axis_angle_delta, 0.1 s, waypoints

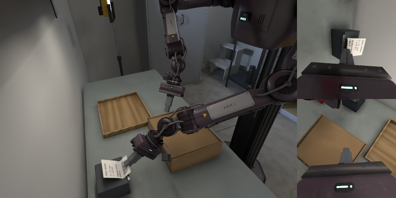R 513 -7 151, 43 36 -83, 65 -76 0, 0. L 754 170 97, 79 0 -61, 61 0 79, 0. Base. Camera 775 568 647, -24 -79 -56, -94 33 -6

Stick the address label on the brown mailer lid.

right position: 0.0 0.0 0.0; rotation: -0.07 0.00 -1.00 0.7; gripper: 0.0
left position: 0.3 0.0 3.2; rotation: 0.08 0.86 -0.50 0.8; gripper: 0.0
base: 0.0 0.0 0.0
